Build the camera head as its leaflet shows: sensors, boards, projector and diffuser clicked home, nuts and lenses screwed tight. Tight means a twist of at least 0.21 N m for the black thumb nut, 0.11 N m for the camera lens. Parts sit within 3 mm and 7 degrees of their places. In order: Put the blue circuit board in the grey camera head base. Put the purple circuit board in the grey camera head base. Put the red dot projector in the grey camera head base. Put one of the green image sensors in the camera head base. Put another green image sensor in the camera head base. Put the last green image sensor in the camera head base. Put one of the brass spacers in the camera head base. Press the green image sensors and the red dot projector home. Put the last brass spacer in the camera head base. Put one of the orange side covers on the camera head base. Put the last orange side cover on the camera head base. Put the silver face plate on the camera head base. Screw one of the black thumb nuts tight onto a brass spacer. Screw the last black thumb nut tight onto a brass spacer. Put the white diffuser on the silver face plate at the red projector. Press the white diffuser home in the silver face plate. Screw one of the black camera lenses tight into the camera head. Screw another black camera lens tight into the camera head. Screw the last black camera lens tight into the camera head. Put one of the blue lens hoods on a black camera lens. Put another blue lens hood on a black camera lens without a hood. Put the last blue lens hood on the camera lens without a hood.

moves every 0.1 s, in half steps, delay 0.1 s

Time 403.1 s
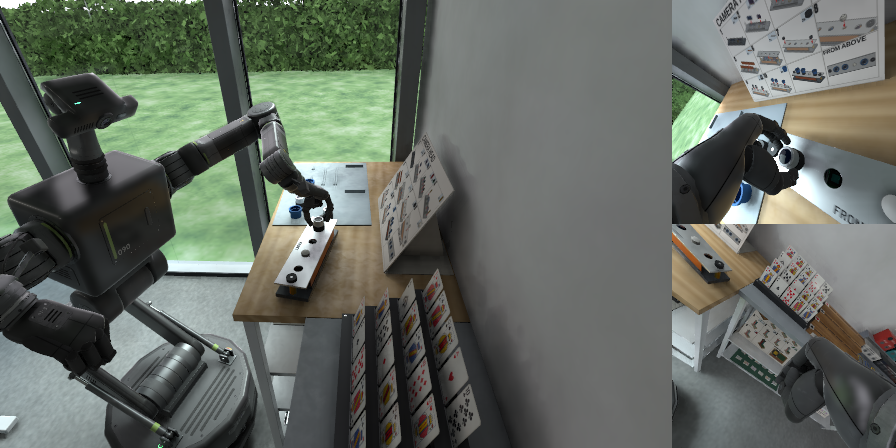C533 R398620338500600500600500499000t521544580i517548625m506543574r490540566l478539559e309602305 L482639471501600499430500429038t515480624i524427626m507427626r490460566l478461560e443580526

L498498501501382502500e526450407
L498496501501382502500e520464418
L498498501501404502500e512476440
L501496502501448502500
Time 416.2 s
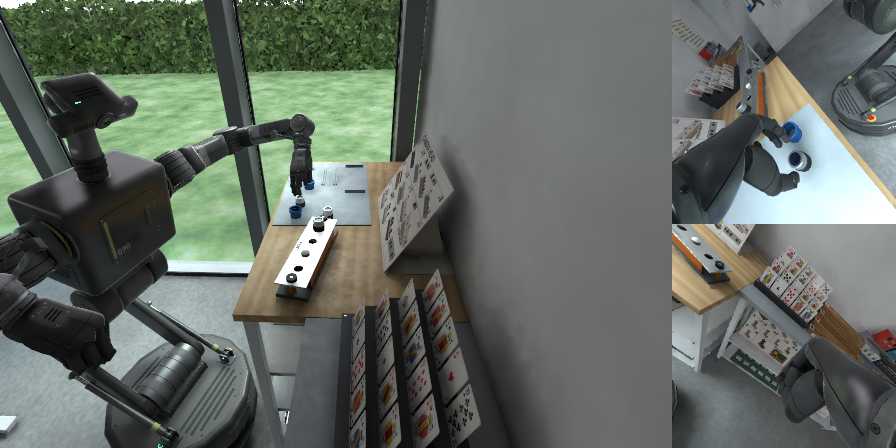C533 R397620338500600500600500499000t521544580i517548625m506543574r490540566l478539559e309602305 L462642527500600500508500600046t515484624i524423626m506423625r490460566l479461559e395610566

hold
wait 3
L500520496
L502540495
L500546496
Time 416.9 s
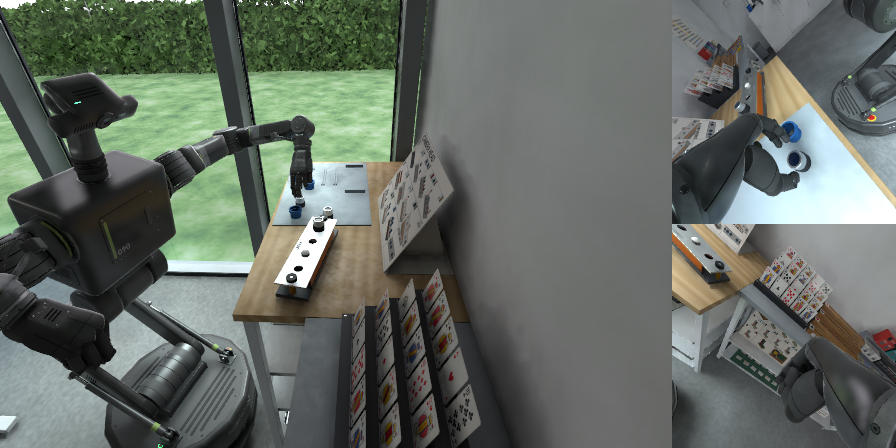C533 R397620338500600500600500499000t521544580i517548625m506543574r490540566l478539559e309602305 L462646526500600500508500600046t515484624i524423626m506423625r490460566l479461559e395610566

L501534497
L499518498
hold
hold
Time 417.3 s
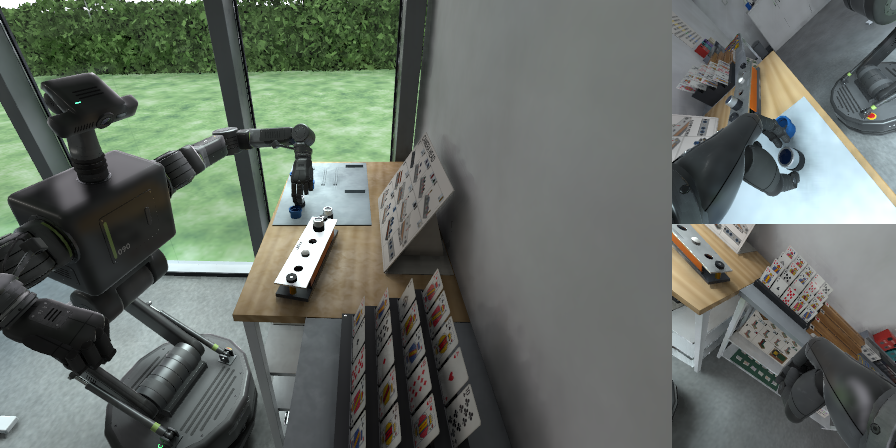C533 R397620338500600500600500499000t521544580i517548625m506543574r490540566l478539559e309602305 L462650526500600500508500600046t515484624i524423626m506423625r490460566l479461559e394610566

hold
Lt500495500i500505500m500505500
hold
Lt500495500i500506500m500505500
Lt500496500i500506500m500505500
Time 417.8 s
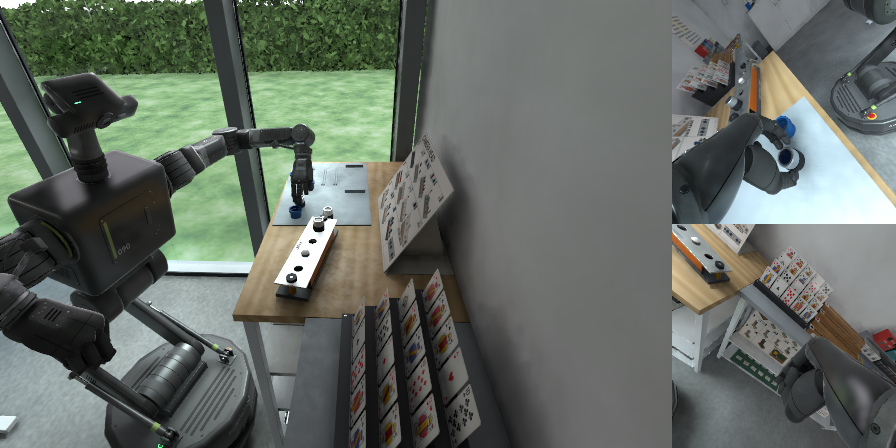C533 R397620338500600500600500499000t521544580i517548625m506543574r490540566l478539559e309602305 L462650526500600500508500600037t515479624i524428626m506428625r490460566l479461559e394610566

Lt500496500i500506500m500505500
Lt500496500i500506500m500505500
Lt500496500i500506500m500505500
Lt500501500i500501500m500505500
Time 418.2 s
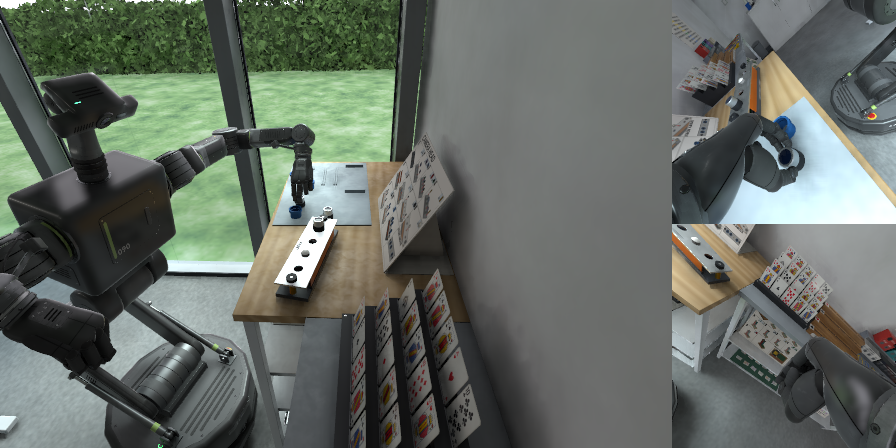C533 R397620338500600500600500499000t521544580i517548625m506543574r490540566l478539559e309602305 L462650526500600500508500600027t515476625i524434626m506433626r490460566l479461559e394610566

Lt500495499i499503499m500502499
Lt501486497i499506498m500504498r500500498l500499498
Lt501482496i499507498m500505498r500500497l501500497
Lt501484496m500506498l501500497
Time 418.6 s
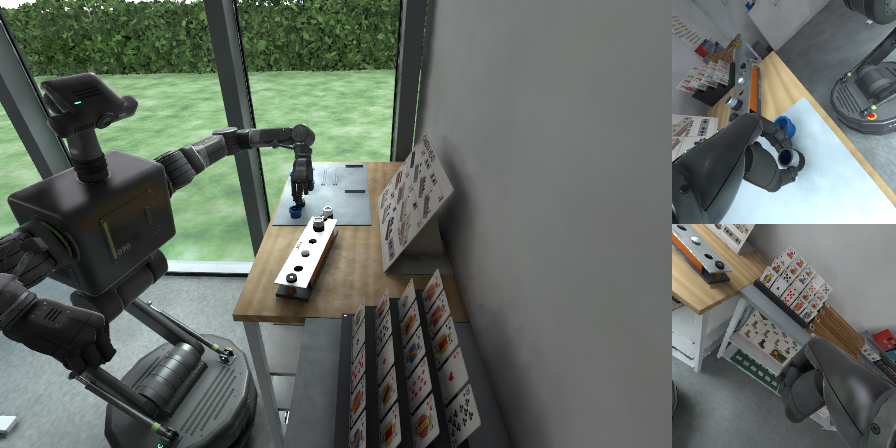C533 R397620338500600500600500499000t521544580i517548625m506543574r490540566l478539559e309602305 L462650526500600500508500600025t515475624i524435626m506434625r490460564l479461558e394610566

Lt502484496i499509498m500508497r500500497l501500498
Lt502483496r500500497l500500498
Ll500500498
L502492499i498509497r500500497l500500498
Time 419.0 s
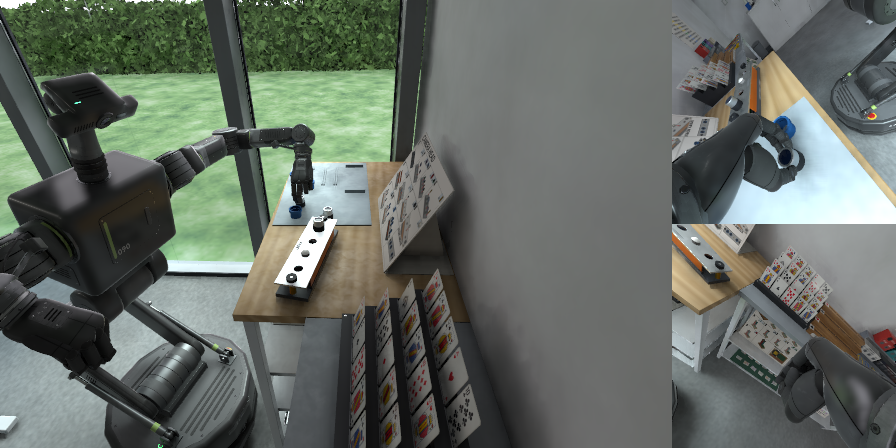C533 R397620338500600500600500499000t521544580i517548625m506543574r490540566l478539559e309602305 L462650526500600500508500600025t515475624i524436626m506434625r491460561l479461555e394610566

L502476499t502482495i498510497l500499498
L500456500m500509497r500499497l500499498
L499440498t502481495l500499498
L499438498r499499498
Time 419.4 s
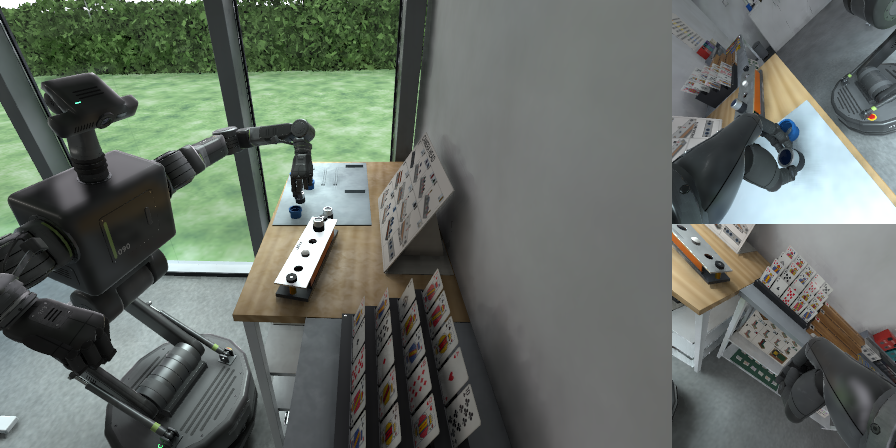C533 R398620338500600500600500499000t521544580i517548625m506543574r490540566l478539559e309602305 L462643526500600500508500600025t515475624i524436626m507435625r491459558l479460552e395609566

L501458497r499499499l500499499
Lt502480494m499509496
L500496500t503479494i498511497m499510496r500498499
L500498500t503478494
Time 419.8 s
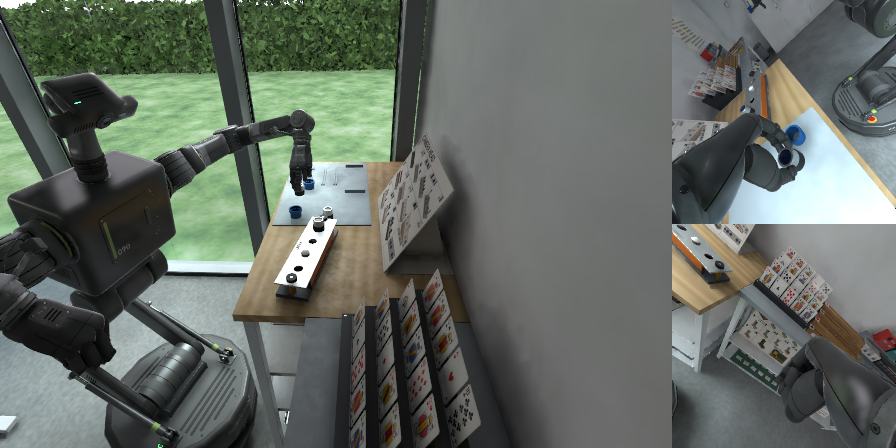C533 R398620338500600500600500499000t521544580i517548625m506543574r490540566l478539559e309602305 L462638526500600500508500600024t515474624i524436626m506435625r490458556l478459551e396609566

Li498512496
L504492480500492500500
L512480449501480502500
L519470421501468502500
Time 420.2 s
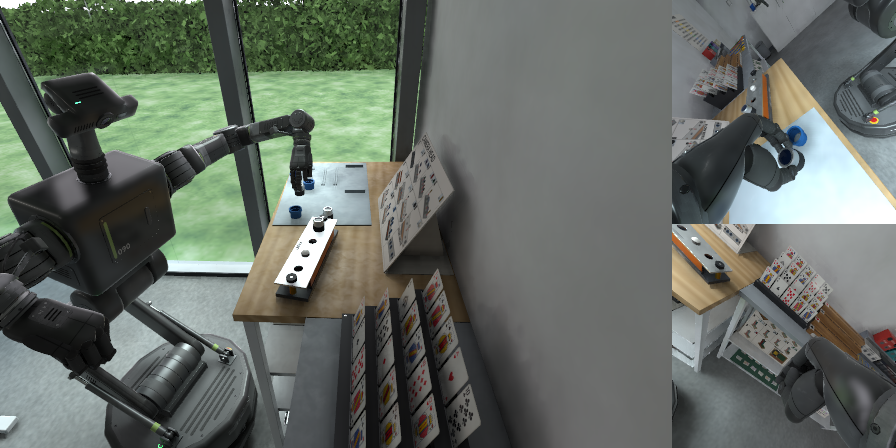C533 R397620338500600500600500499000t521544580i517548625m506543574r490540566l478539559e309602305 L463636522500600500501500600024t515474624i524436626m506435625r490457556l478459551e397608566

L521464407500462500500
L521464402500458500500
L521462402500458500500
L521464402501458502500
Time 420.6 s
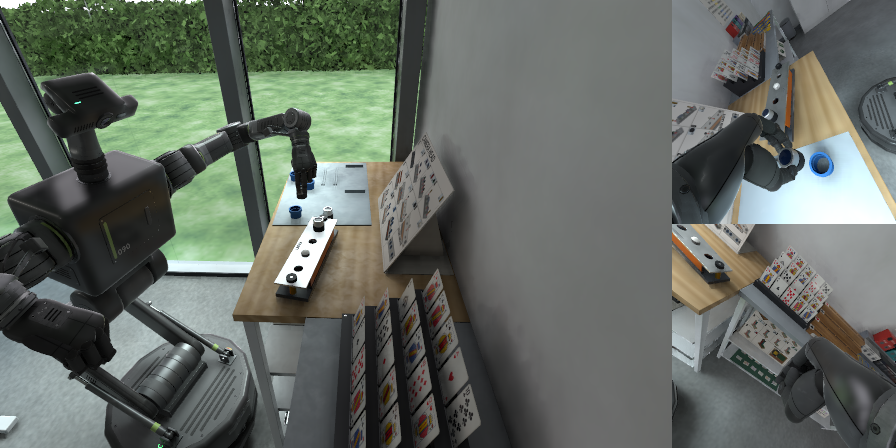C533 R397620338500600500600500499000t521544580i517548625m506543574r490540566l478539559e309602305 L467630503499600501474499597024t515474624i524436626m506435625r490457556l478459551e402605564

L523462401498458501500
L523466401498458501500
L523470401498458501500e553460471
L521482401500458500500e555454466
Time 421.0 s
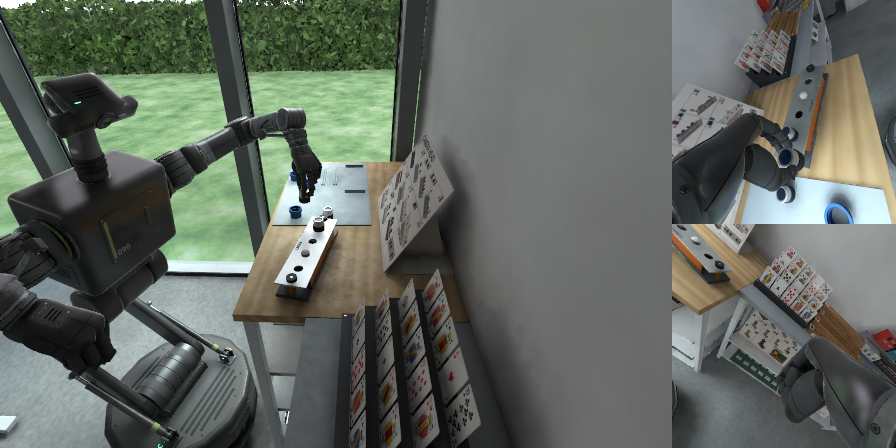C533 R398620338500600500600500499000t521544580i517548625m506543574r490540566l478539559e309602305 L472623483497600500448499585024t515474624i524436626m506435625r490457556l478459551e413598560

L521494402500458500500e557452461
L521506402498458501500
L523510401498458501500
L518522415498464501500
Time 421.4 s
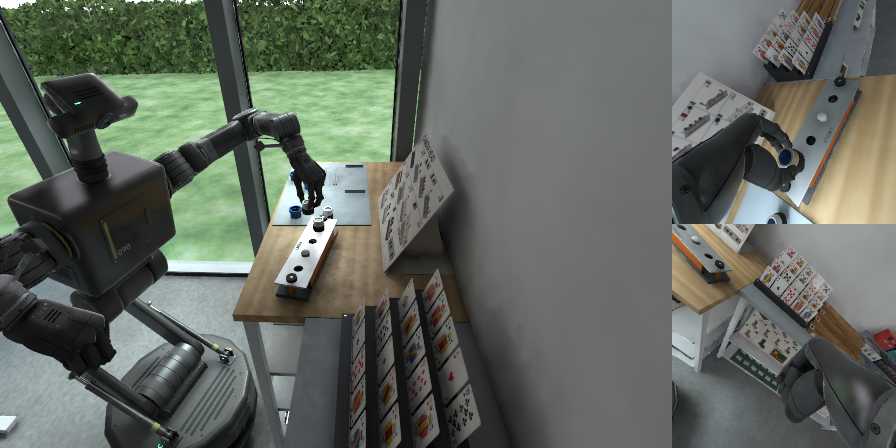C533 R398620338500600500600500499000t521544580i517548625m506543574r490540566l478539559e309602305 L476624464497600499426498567024t515474624i524436626m506435625r490457556l478459551e425588550

L513546437500472500500t501478493
L506558464500482500500
L502558486
L500540500
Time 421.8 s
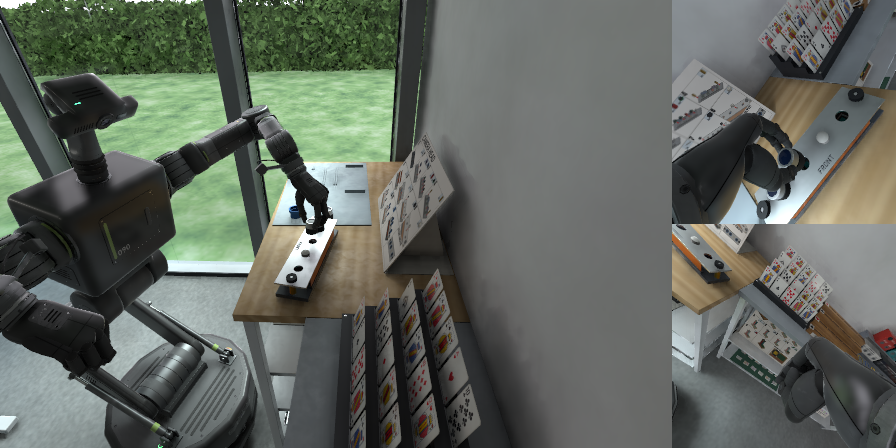C533 R398620338500600500600500499000t521544580i517548625m506543574r490540566l478539559e309602305 L478634454497600499417498556024t515474624i524436626m506435625r490457556l478459551e432587543

L499520503e497500503
L499504503
hold
hold
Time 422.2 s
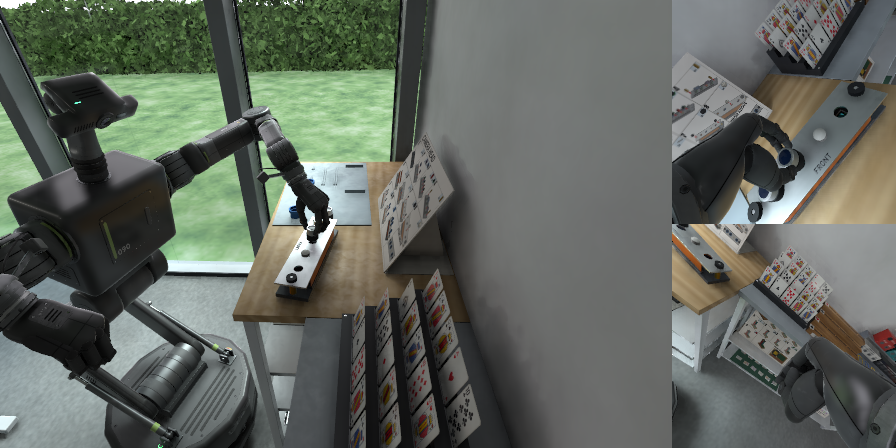C533 R398620338500600500600500499000t521544580i517548625m506543574r490540566l478539559e309602305 L478637455497600499417498556024t515474624i524436626m506435625r490457556l478459551e432587544

hold
hold
hold
L499498503
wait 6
L499502498500500496500
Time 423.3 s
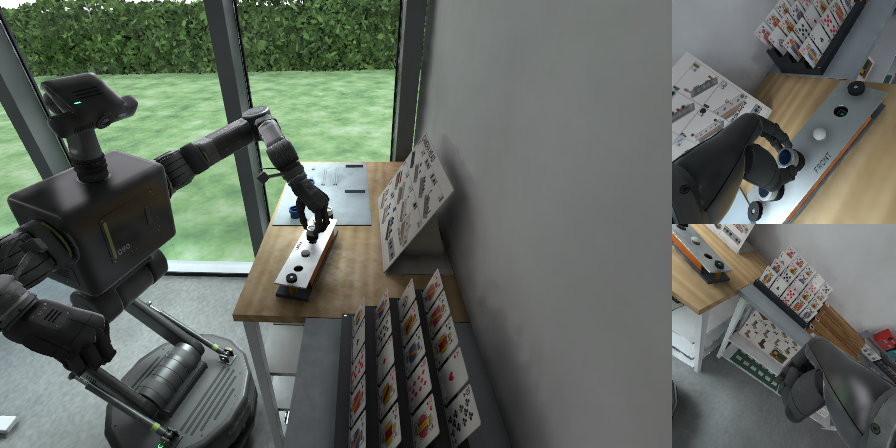C533 R398620338500600500600500499000t521544580i517548625m506543574r490540566l478539559e309602305 L478637455497600499417498556024t515474624i524436626m506435625r490457556l478459551e432587544

L499504498503500492500
L499508498
L499508498
L500508500
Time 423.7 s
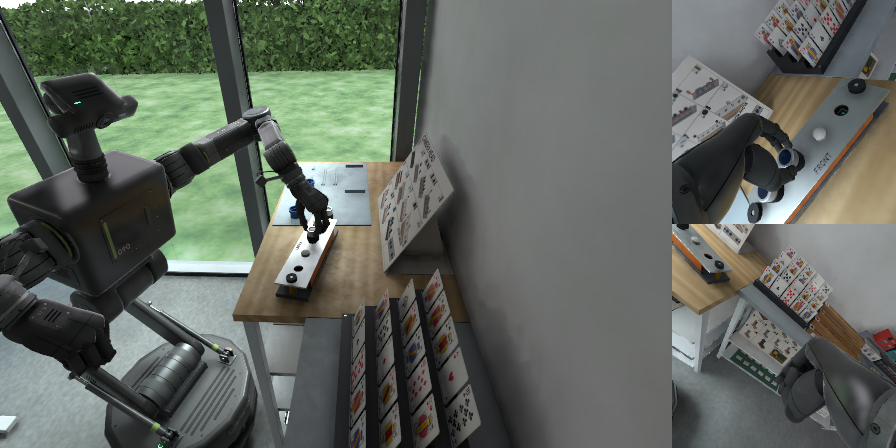C533 R398620338500600500600500499000t521544580i517548625m506543574r490540566l478539559e309602305 L478638454500600500417500556024t515474624i524436626m506435625r490457556l478459551e432587543

L498506501
L499504503
L499506503
hold
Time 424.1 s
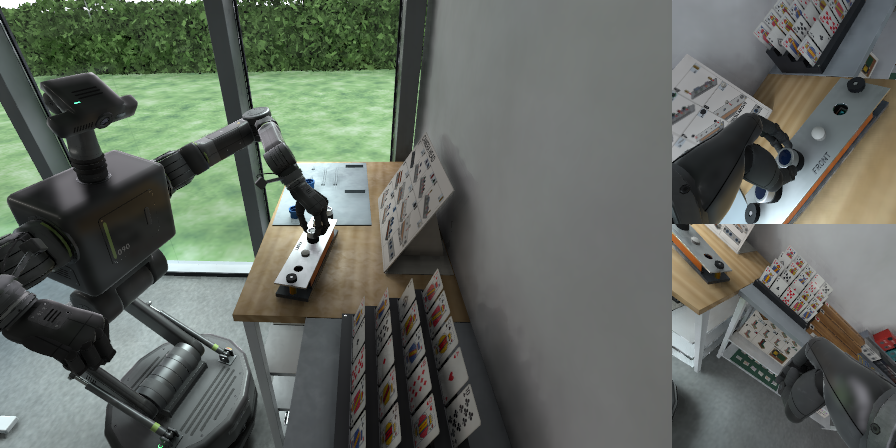C533 R397620338500600500600500499000t521544580i517548625m506543574r490540566l478539559e309602305 L478639454501600500417501556024t515475624i524436625m506435625r490457556l478459551e432588544

hold
L498502501
L495502502t503478494i499510497
L496502500
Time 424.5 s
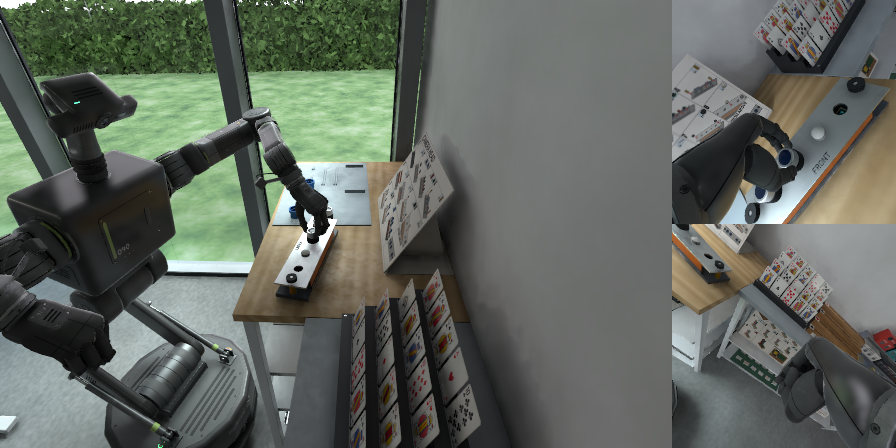C533 R398620338500600500600500499000t521544580i517548625m506543574r490540566l478539559e309602305 L477639454500600500417500556024t515475624i524436625m506435625r490457556l478459551e432588544

L499500498
hold
hold
L500500500
L501502502
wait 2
L500502500500516500500
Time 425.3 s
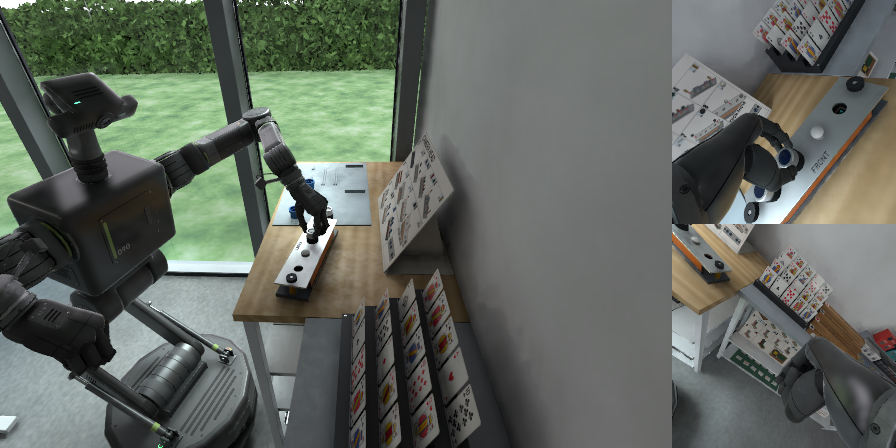C533 R397620338500600500600500499000t521544580i517548625m506543574r490540566l478539559e309602305 L477639454500600500417500556024t515475624i524437625m506435625r490457556l478459551e432588544

L500502500500530500500
L501502502500538500500
L500502500500540500500
L500502500500540500500
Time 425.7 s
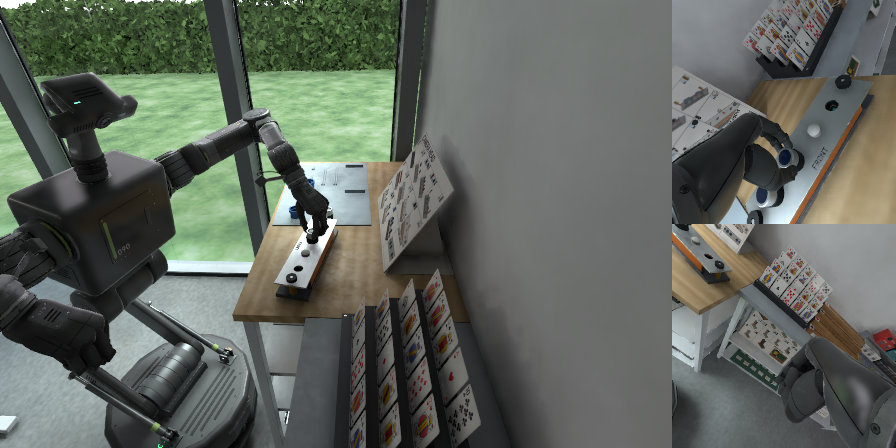C533 R397620338500600500600500499000t521544580i517548625m506543574r490540566l478539559e309602305 L477639454500600500430500571024t516475624i524436625m506435625r490457556l478459551e431590545

L500502500500538500500
L500502500500538500500
L501502502500538500500
L501502502500538500500e505502498
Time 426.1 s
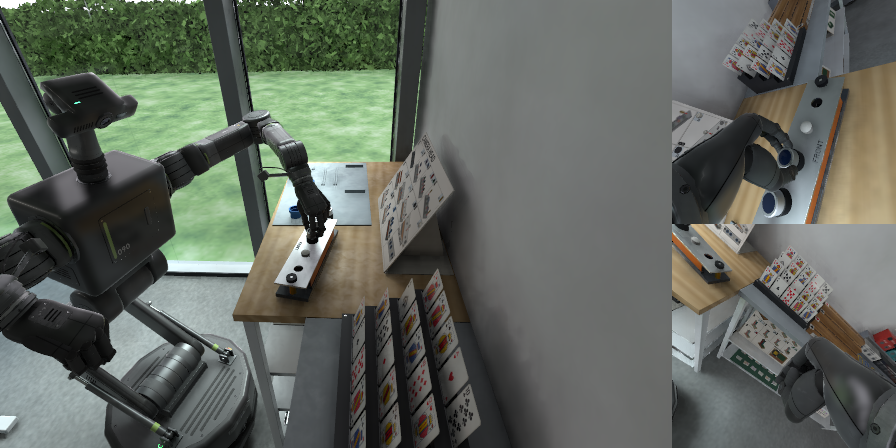C533 R397620338500600500600500499000t521544580i517548625m506543574r490540566l478539559e309602305 L477639454500600500451500587024t516475624i524437625m506435625r490457556l478459551e431591545

L501502502500538500500
L501502502498538501500
L500502500498538501500
L500502500500538500500
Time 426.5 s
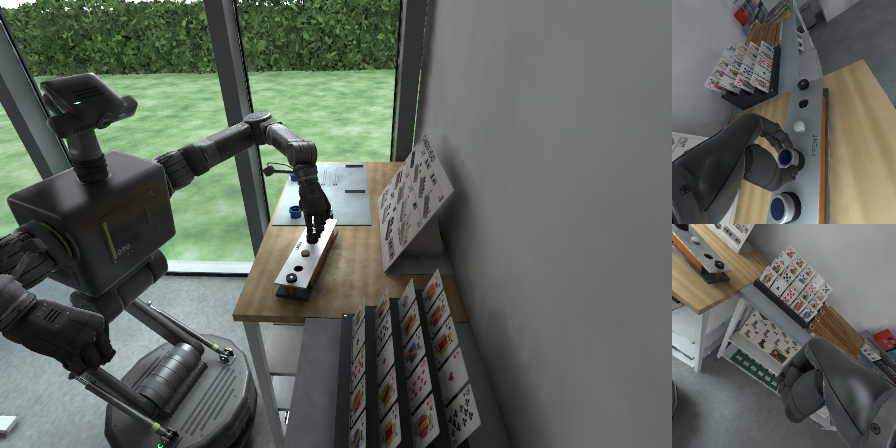C533 R397620338500600500600500499000t521544580i517548625m506543574r490540566l478539559e309602305 L477639455500600500475500597024t516475624i525436625m506435625r490457556l478459551e433592544

L500502500500538500500
L501502502500540500500
L501502502500538500500e518500481
L501502502500538500500
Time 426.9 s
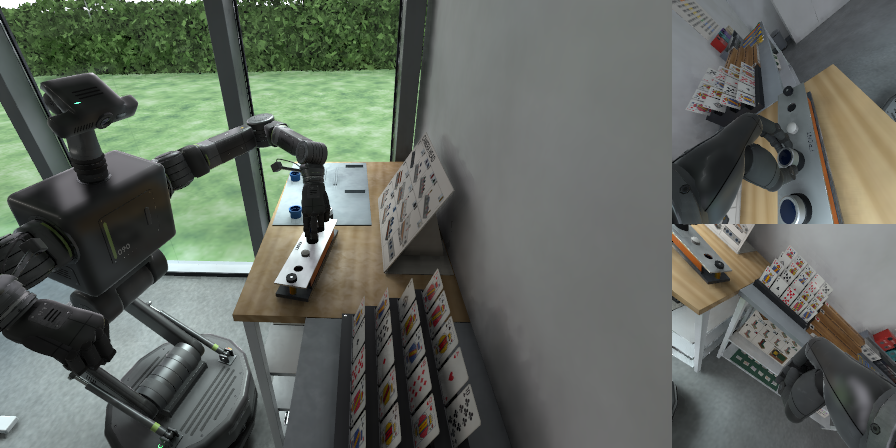C533 R398620338500600500600500499000t521544580i517548625m506543574r490540566l478539559e309602305 L477639455500600500501500600024t516474624i525436625m506435625r490457556l478459551e436593541

L501502502500538500500
L501502502500538500500
L501502502500538500500
L501502502500538500500
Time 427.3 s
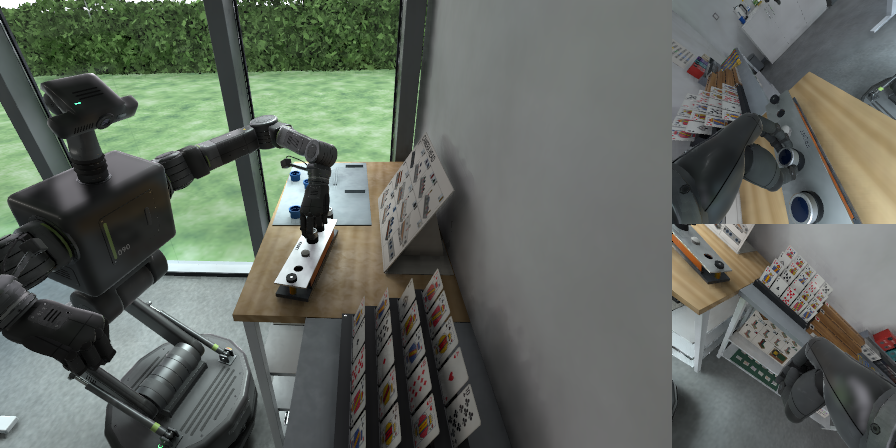C533 R398620338500600500600500499000t521544580i517548625m506543574r490540566l478539559e309602305 L477639455500600500526500597024t516474624i525436625m506435625r490457556l478459551e439593537

L501502502500538500500e519498474
L501502502500538500500t500478493i497511496
L501502502500538500500
L501502502500538500500
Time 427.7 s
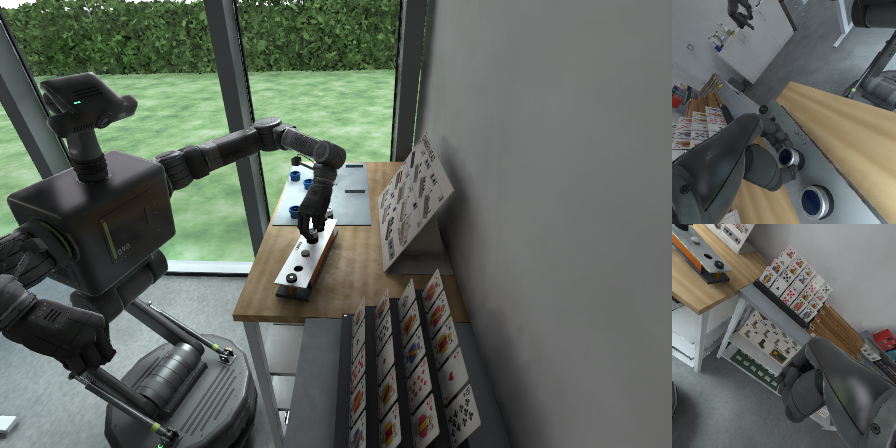C533 R398620338500600500600500499000t521544580i517548625m506543574r490540566l478539559e309602305 L477639455500600500550500587024t516474624i524436625m506435625r490457556l478459551e443593531

L501502502500538500500
L501502502500538500500
L500502500500538500500e518496468
L500502500500538500500
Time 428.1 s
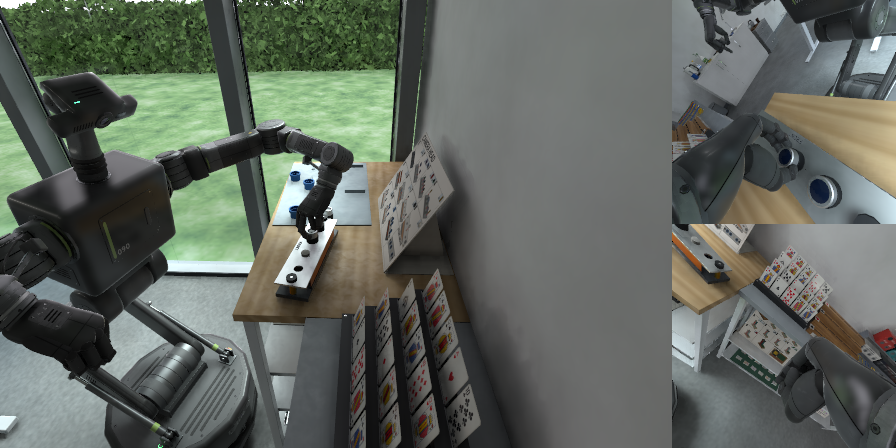C533 R398620338500600500600500499000t521544580i517548625m506543574r490540566l478539559e309602305 L477639455500600499570501571024t516474624i524435625m506435625r490457556l478459551e447594526

L501502502500538500500
L501502502500538500500
L500502500502538499500t499479494
L502502499502538499500
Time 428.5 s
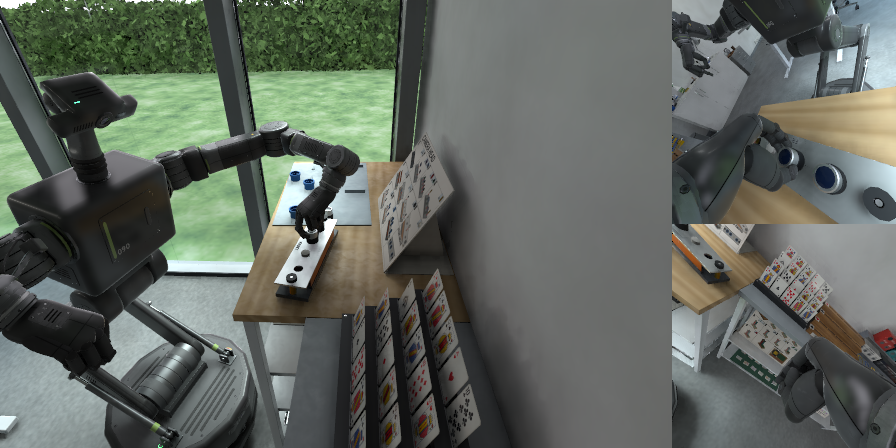C533 R398620338500600500600500499000t521544580i517548625m506543574r490540566l478539559e309602305 L477639455500600499586501551024t516474624i524435625m506435625r490457556l478459551e450594519

L502502499500538500500e515494465
L501502502500538500500
L501502502500538500500
L502502499500540500500
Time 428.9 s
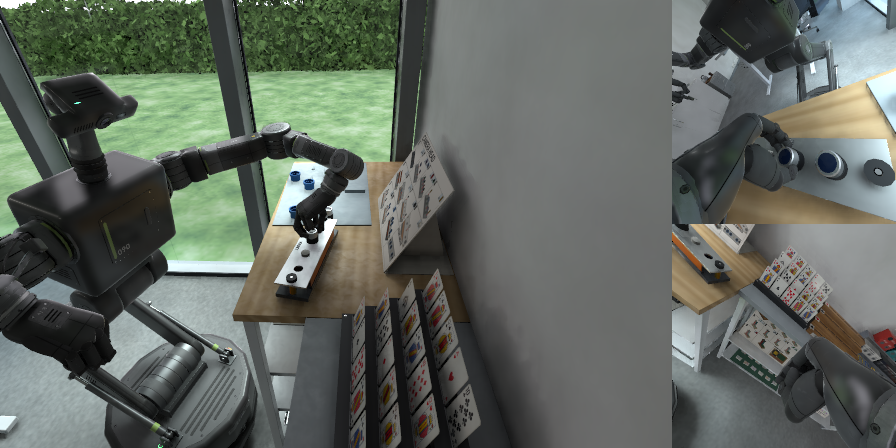C533 R398620338500600500600500499000t521544580i517548625m506543574r490540566l478539559e309602305 L477639455500600500596501527024t516474624i523436625m506435625r490457556l478459551e452593513

L502502499500536500500
L502502499500524500500
hold
L500502500
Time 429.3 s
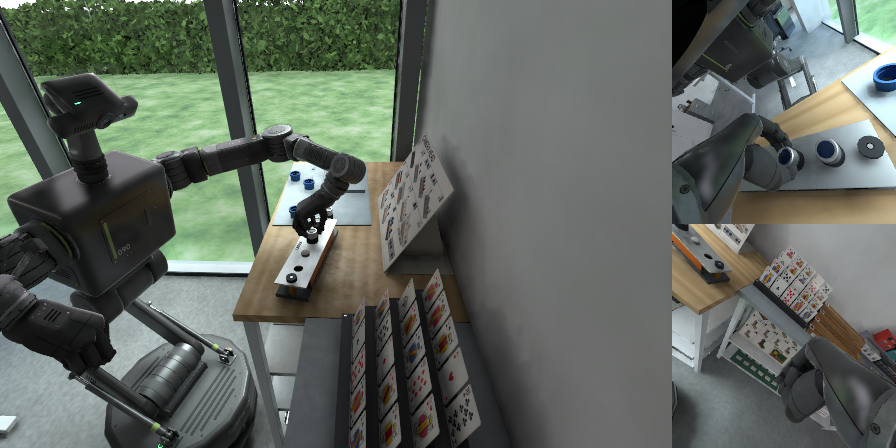C533 R398620338500600500600500499000t521544580i517548625m506543574r490540566l478539559e309602305 L477639455499600500600501507024t516474624i524435625m506434625r490457556l478459551e453593510

Lt498479493i499512497
hold
L502500499t499489497i499506498m500505498
L501498497501498497500t501500500i499500500m500501500
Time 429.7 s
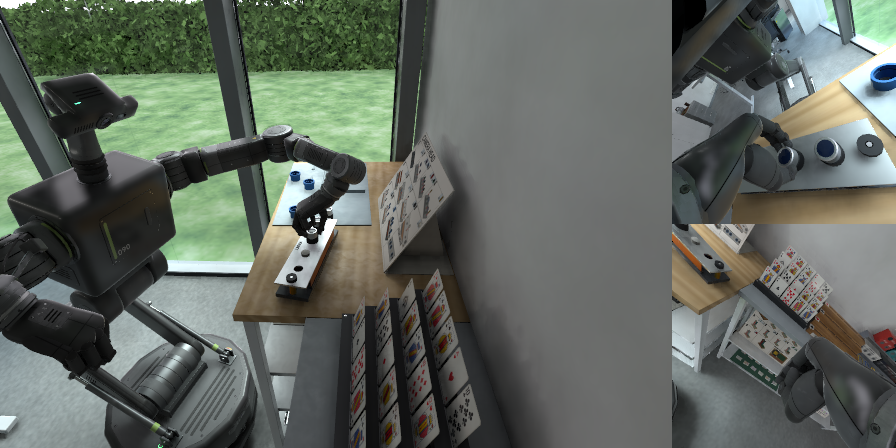C533 R398620338500600500600500499000t521544580i517548625m506543574r490540566l478539559e309602305 L477639455499600500600501506024t514474624i525436625m506434625r490457556l478459551e453593510

L501498497501490497500t501501500i499499500m500499500
L501498497499476498500t501502500i499499500m500499500
L502498499500452500500t500502500i499498500m500499500e487500534
L500498500500422500500t500503500i499498499m500498499
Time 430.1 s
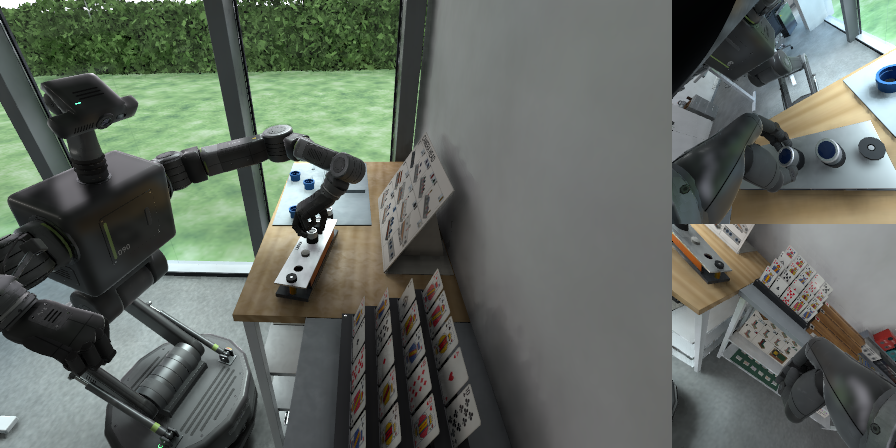C533 R398620338500600501600500499000t521544580i517548625m506543574r490540566l478539559e309602305 L478639455500600500598500517029t516476624i524432626m506432625r490457556l478459551e452593512

L499498503500400500500t500504500i500495499m500495500r500500503l500500502e465498582
L499498503497390499500i500494499r500501504l500501503
L499496503497388499500t499502500i500496500r500502507l501502506e445494596
L499496503499388498500i500499500
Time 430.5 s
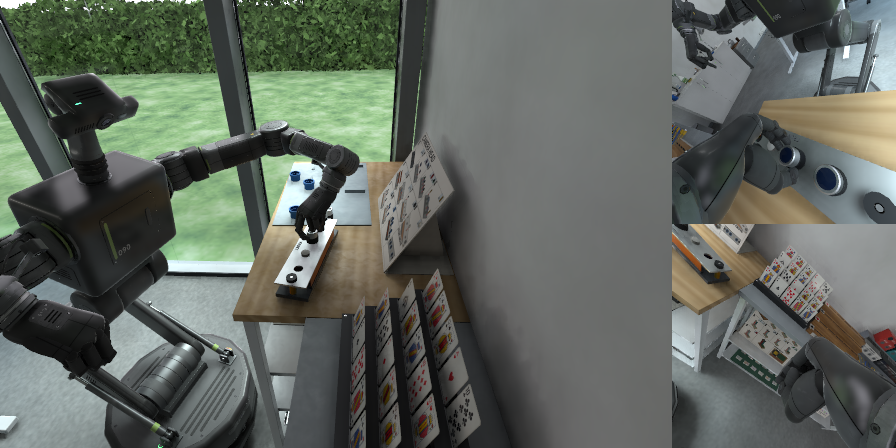C533 R398620338500600501600500499000t521544580i517548625m506543574r490540566l478539559e309602305 L478640455500600501566499575038t516480624i524426625m506428625r490458559l478459554e445593529

L498496501499390498500r500499503l500500503
L496498502497392499500r500500502l500500502
L496498502497396499500l500500502e451488555
L498498501497402499500
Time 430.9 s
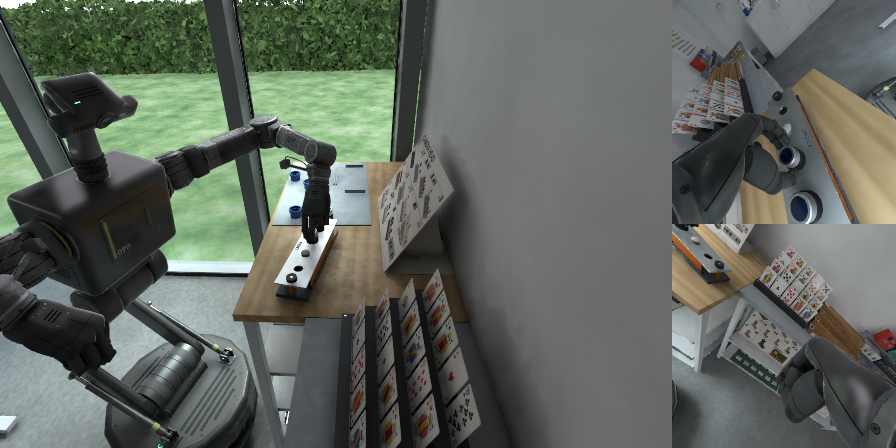C533 R398620338500600500600500499000t521544580i517548625m506543574r490540566l478539559e309602305 L478639455500600501496499600039t515480624i524426625m506427625r490459564l479460558e434592543

L499496498499408498500r500501501
L499498498500410500500
L500498500498410501500r500500501
L498498501500408500500
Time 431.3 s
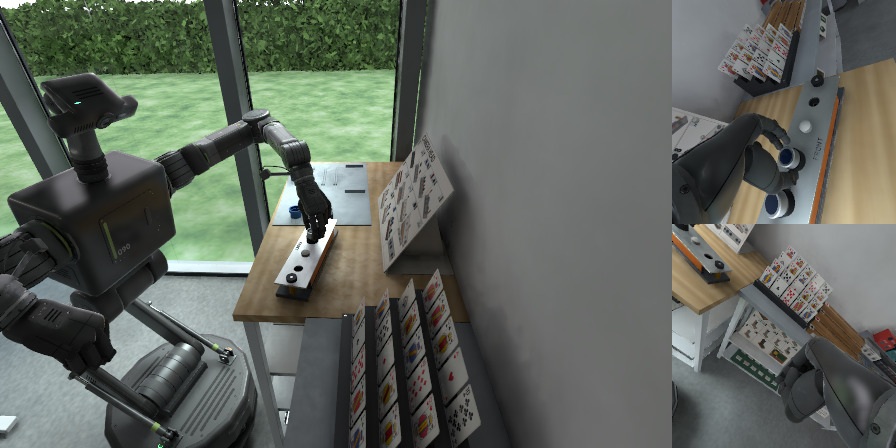C533 R398620338500600500600500499000t521544580i517548625m506543574r490540566l478539559e309602305 L478639455500600501438499578039t515480624i524426625m506427625r490460566l479461559e431589545

L500498500500402500500
L500498500500394500500
L502498499500390500500
L500498500502388499500
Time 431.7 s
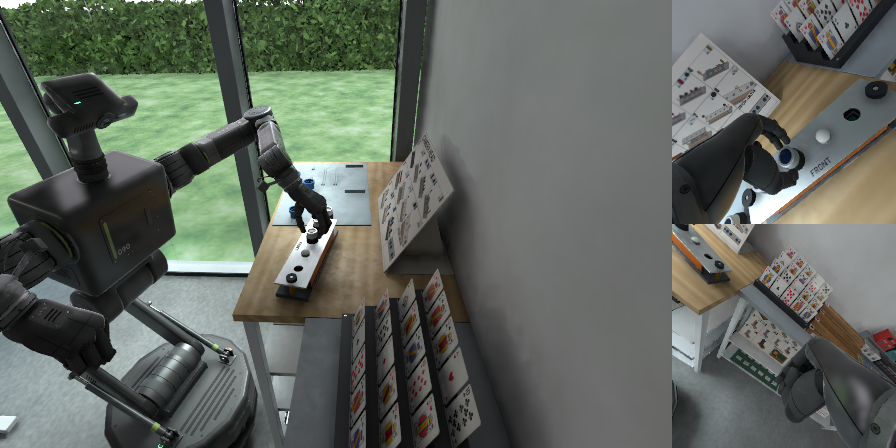C533 R398620338500600500600500499000t521544580i517548625m506543574r490540566l478539559e309602305 L478639455499600499402499521039t515480624i524426625m506427625r490460566l479461559e438584536

L500500500502386499500e555460398
L500500500502388499500
L500498500503388501500e537458393
L498498501502390504500e522446393
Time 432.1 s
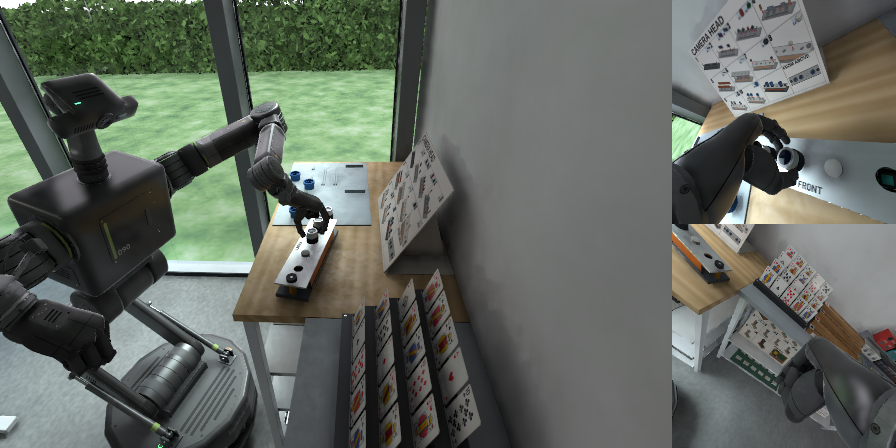C533 R398620338500600500600500499000t521544580i517548625m506543574r490540566l478539559e309602305 L478639455501600499415500447039t515480624i524426625m506427625r490460566l479461559e447577517

L498498501501388502500e512446400
L496498502503386501500e506456407
L498498501503388501500e506474421
L501496502500406500500e499478441
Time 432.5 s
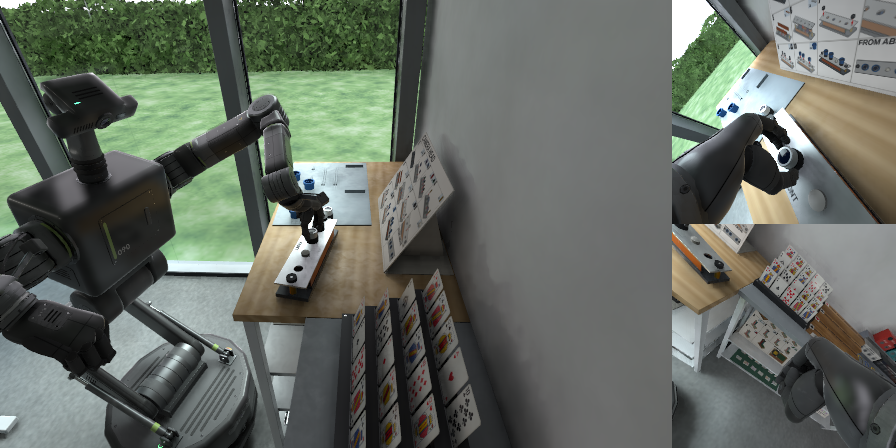C533 R398620338500600500600500499000t521544580i517548625m506543574r490540566l478539559e309602305 L478639455500600500476500403039t515480624i524426625m506427625r490460566l479461559e448568499

L499498503500444500500
hold
hold
hold
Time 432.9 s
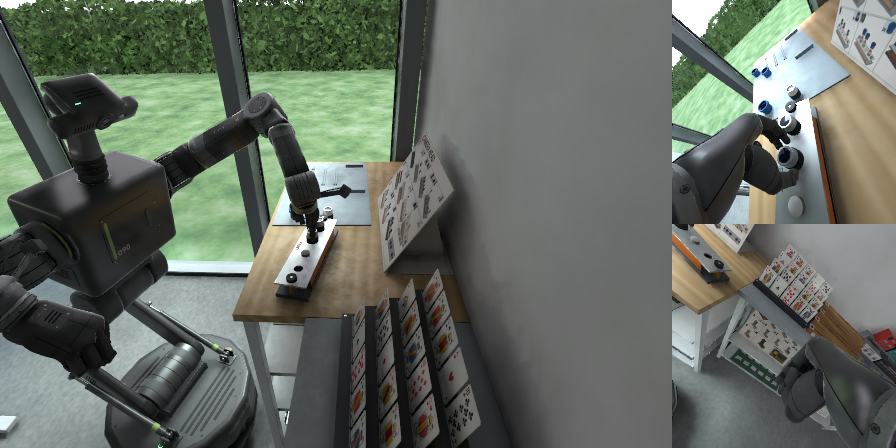C533 R398620338500600501600500499000t521544580i517548625m506543574r490540566l478539559e309602305 L478639455500600500510500401039t515480624i524426625m506427625r490460566l479461559e448567495

L499500503500504500500t500499500m500502500
L499500503500508500500t500493500i500506500m500507500
L499498503498514501500t500488500i500511500m500510500
L499498503498520501500t500490500i500510500m501505500
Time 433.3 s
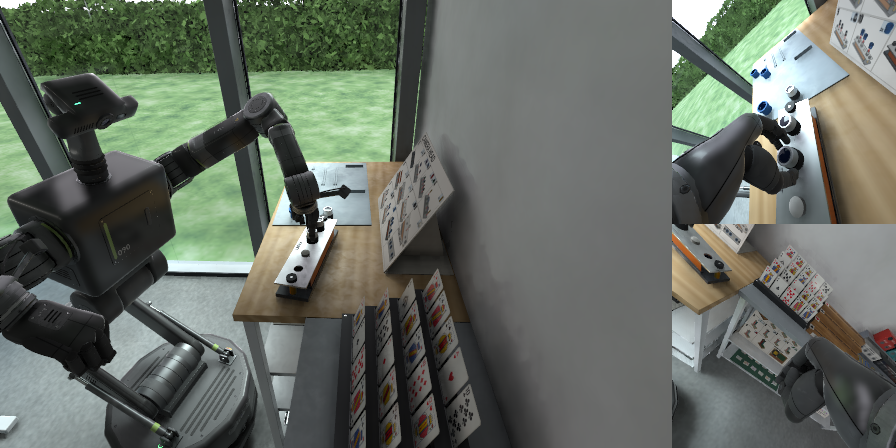C533 R398620338500600501600500499000t521544580i517548625m506543574r490540566l478539559e309602305 L478639455500600501507501400031t515476624i524430625m506431626r490460566l479461559e448567495

L499498503500532500500t500501500i500499500m501502499
L498498501500546500500t501488496i499504498m500508496r500500499l500500499
L501498502499572498500t503474491i498510497m499514494r500500497l500500497e486484533
L501498502499594498500t504466486i498516495m499518492l501500497
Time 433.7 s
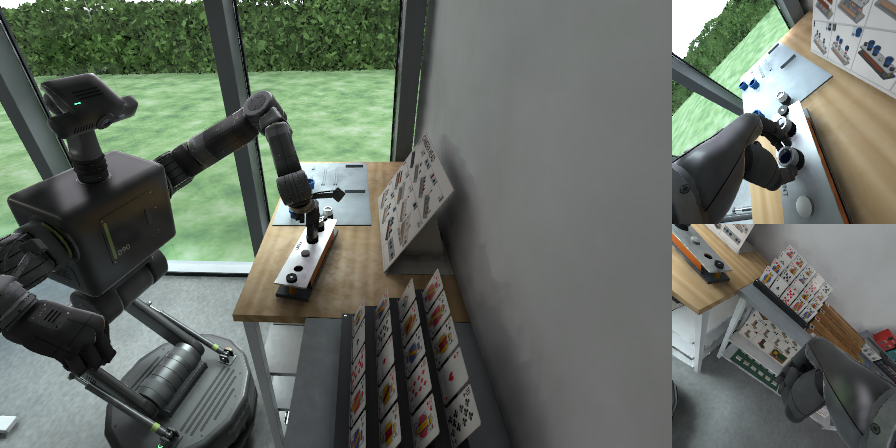C533 R398620338500600501600500499000t521544580i517548625m506543574r490540566l478539559e309602305 L478639455499600500481500402025t515473624i524433625m506433626r490460565l479460559e447565499

L499498503500606500500t504467486m499519492r500500497
L499498503500608500500t504465485i498516495m500519492r500500497l501499498
L501498502498610501500l500500498e477528599
L501498502498610501500t503467486r500500497l500500498
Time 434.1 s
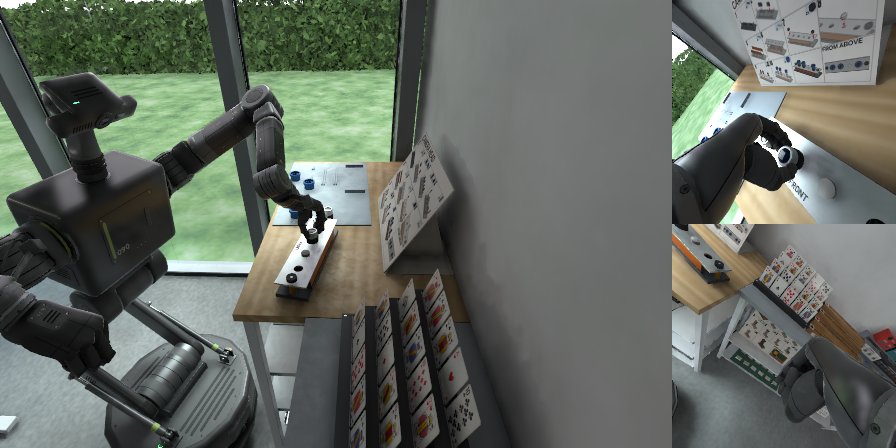C533 R397620338500600501600500499000t521544580i517548625m506543574r490540566l478539559e309602305 L477639455500600500420500440023t516472624i524434625m506433625r490460561l479460555e443566515

L501498502499610498500t503468487i498514496m499518493l500500498
L501498502499610498500t503470488i498513496m499517493r500499497l500499498e455546604
L501498502500608500500t503471489i498512496m499516494l500499498
L501498502498606501500t502473490i498511497m500514494r499499498l500499498
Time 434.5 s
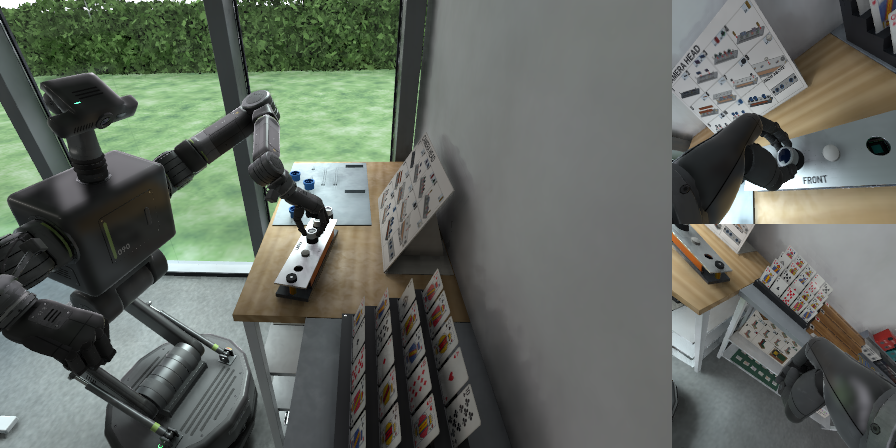C533 R397620338500600501600500499000t521544580i517548625m506543574r490540566l478539559e309602305 L477639455500600501401500511024t516473624i524435625m506434625r490459558l479459553e435576536

L503498501498598501500r499499498e465540558
L503498501497590499500t501474491i498510497m500514495l500499499
L503498501499584498500t501475491m500513495r500499499
L503498501498584501500
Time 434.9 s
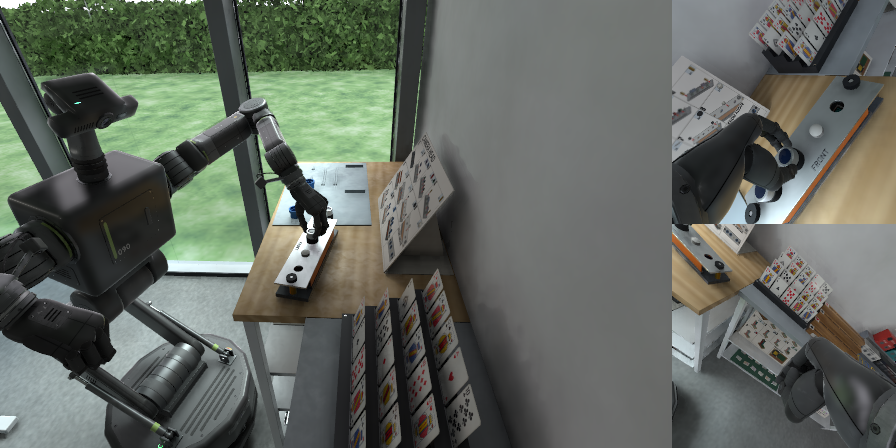C533 R397620338500600500600500499000t521544580i517548625m506543574r490540566l478539559e309602305 L477639455500600500429500570024t516473624i524434625m506434626r490458556l478458551e430583545

L503498501499584503500t501475492i499510497r500499500
L503500501499588503500
L502500499500592500500
L502500499500596500500t500475491
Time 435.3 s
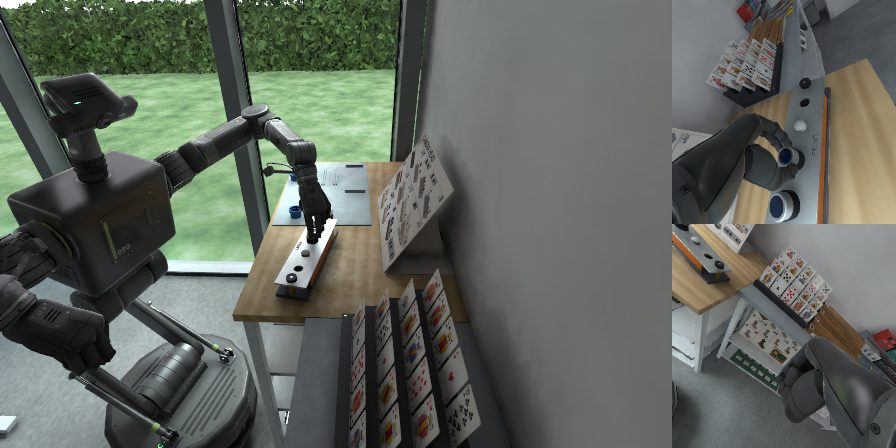C533 R397620338500600500600500499000t521544580i517548625m506543574r490540566l478539559e309602305 L477639455500600501481500598024t517473624i524434625m506434626r490457556l478458551e433587542

L502500499499604503500e552506441
L502500499499610503500
L502500499501612502500t499473490i498512496m500514494
L501500497501612502500e555502409
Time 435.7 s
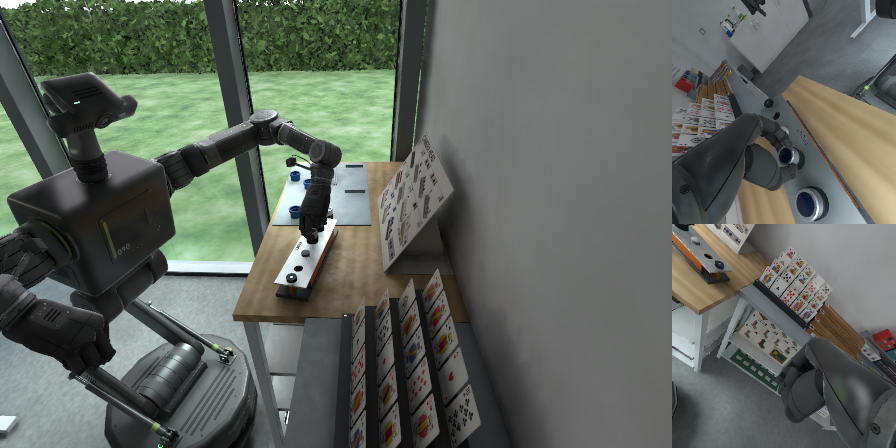C533 R397620338500600500600500499000t521544580i517548625m506543574r490540566l478539559e309602305 L478639455501600500550500587024t517472624i524434625m506434626r490457556l478458551e443589530

L499498498502610504500t499473490m499515494
L499498498501612502500t499472490i497513496m499516494e544498403
L499498498503612501500
L499498498503592501500
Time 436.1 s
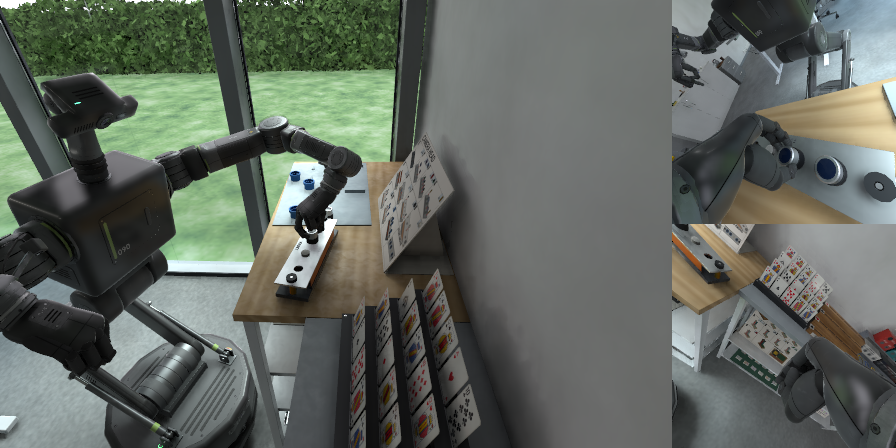C533 R398620338500600500600500499000t521544580i517548625m506543574r490540566l478539559e309602305 L478639455501600499596500528024t516472624i524433625m506433626r490457556l478458551e452589512

L499498498503552501500e513498457
hold
hold
Lt500474490
